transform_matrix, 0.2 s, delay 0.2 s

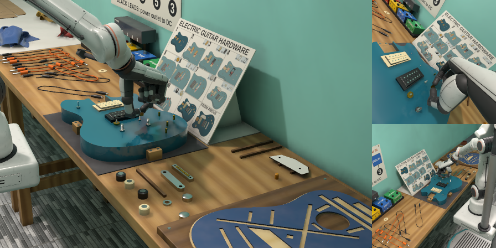R 483 -109 879, 6 2 -100, 88 47 6, 2, tips 24 50 155, 26 81 157, 9 64 89, -15 60 80, -31 59 73. Base. Camera -66 -1515 1520, 40 82 -41, 90 -43 2
matrix: -0.474 0.878 0.063 0.483 0.881 0.473 0.020 -0.109 -0.013 0.065 -0.998 0.879; gripper: 0.002; thumb: 0.024 0.050 0.155; index: 0.026 0.081 0.157; middle: 0.009 0.064 0.089; ring: -0.015 0.060 0.080; little: -0.031 0.059 0.073
base: 0.000 0.000 0.000

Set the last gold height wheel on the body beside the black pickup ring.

matrix: -0.587 0.807 0.070 0.495 0.810 0.584 0.050 -0.081 -0.001 0.086 -0.996 0.870; gripper: 0.000; thumb: 0.024 0.054 0.153; index: 0.026 0.077 0.155; middle: 0.009 0.063 0.090; little: -0.030 0.058 0.073
